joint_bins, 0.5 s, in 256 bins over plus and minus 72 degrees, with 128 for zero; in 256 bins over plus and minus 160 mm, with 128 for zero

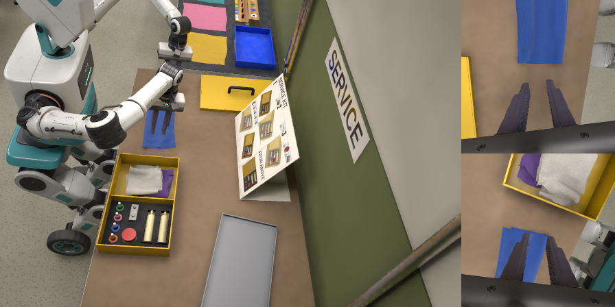R joints 120 31 -106 98 -57 93 -37, 400 -134 131, -17 -3 -98, -97 -17 17, 29. L joints 131 30 -125 96 -47 82 -31, 420 157 121, -17 -3 -98, -97 -17 17, 29. Torso joints 239. Base. Camera 494 -1046 1131, 13 63 -77, 99 -4 13

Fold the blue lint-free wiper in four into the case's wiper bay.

126 115 134 131 123 125 115 63 129 126 127 129 126 123 157 69 128 128 128 128
